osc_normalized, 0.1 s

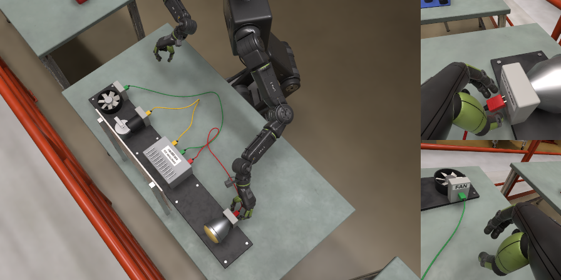R 421 64 174, 16 26 -95, 93 -35 6, 30, tips 15 24 124, 23 69 125, 6 69 125, -10 40 66, -22 39 60. L 207 836 54, 48 29 -83, 56 -82 4, 32, tips 15 -23 124, 24 -71 126, 7 -70 125, -10 -40 66, -21 -39 60. Base. Camera 329 1246 1787, -3 -41 -91, -99 16 -3

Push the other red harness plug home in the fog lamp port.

[0.000, 0.000, 0.000, 0.000, 0.000, 0.000, 0.38, 0.000, 0.000, 0.000, 0.000, 0.000, 0.000, 0.000, 0.000, 0.000, 0.000, 0.000, 0.000, 0.000, 0.000, 0.000, 0.000, 0.000, 0.000, 0.000, 0.000, 0.000, 0.46, -0.001, -0.030, 0.000, -0.009, 0.045, -0.001, 0.004, 0.035, 0.005, 0.000, 0.000, 0.000, 0.000, 0.000, 0.000, 0.000, 0.000, 0.000]
